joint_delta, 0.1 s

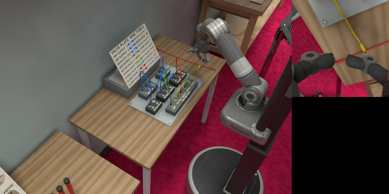R joints -2 44 -45 101 16 57 -48, 519 -321 1014, -5 -10 -99, 92 -39 -1, 16, tips 0 -21 158, 30 125 157, 0 19 160, -30 125 157. Torso joints 860. Base. Camera -70 1207 2344, 39 -55 -74, -81 -59 0

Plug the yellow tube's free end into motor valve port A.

R561510547455485477370499t500500500i500500500m500500500 B500500500
